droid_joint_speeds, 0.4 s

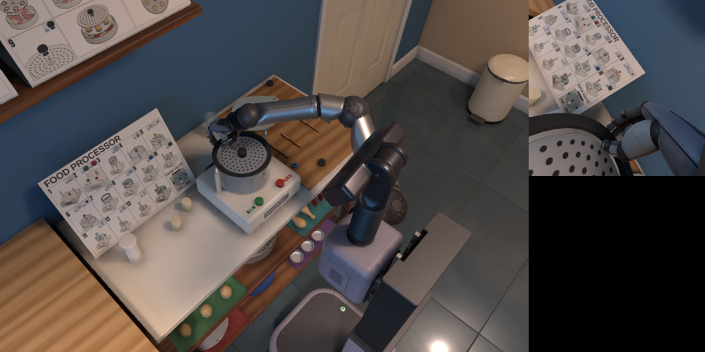R joints 128 27 57 85 -84 -46 44, 614 -28 195, 10 4 -99, 96 26 10, 13, tips 12 26 105, 20 51 106, 6 52 106, -8 36 47. Torso joints 628. Base. Camera -143 554 1257, 41 -44 -80, -73 -69 0

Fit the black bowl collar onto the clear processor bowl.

[0.02, 0.00, 0.02, -0.03, 0.04, -0.04, -0.04, 0.57, 0.000, -0.024, -0.002, 0.000, 0.021, -0.002, 0.000, 0.020, -0.003, 0.000, -0.003, 0.013, 0.000, 0.000, 0.000, 0.000]
